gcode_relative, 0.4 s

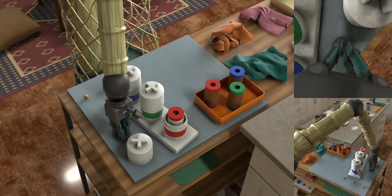R 643 -694 840, -1 0 -100, -16 -99 0, 14. Camera 1242 -1319 1940, -41 53 -74, 81 59 -2

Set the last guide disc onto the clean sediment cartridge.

G91 G1 X0.6 Y0.0 Z4.6 A0.0 B0.0 C0.0 S6.8
